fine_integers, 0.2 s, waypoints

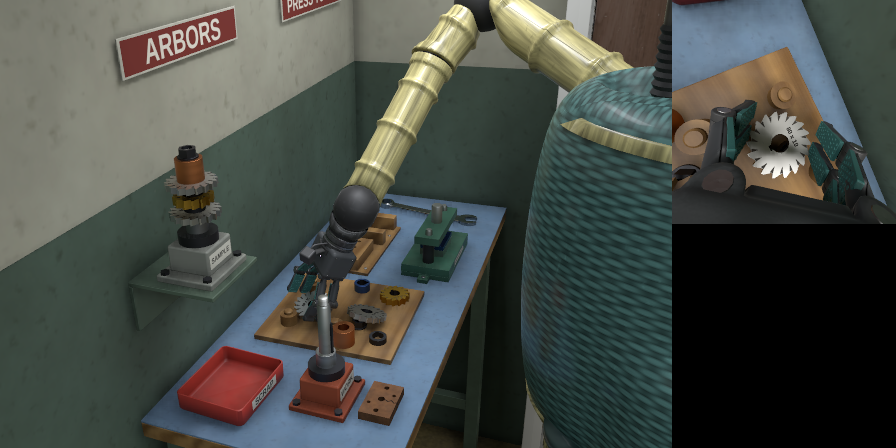R 642 116 44, 33 29 -90, 92 -33 24, 78. Camera -290 872 774, 67 -61 -42, -68 -73 -3
64240,11563,4441,-24267,-18019,-7081,7754

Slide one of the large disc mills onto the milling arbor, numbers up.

63902,11742,6619,-24268,-18011,-7061,7320
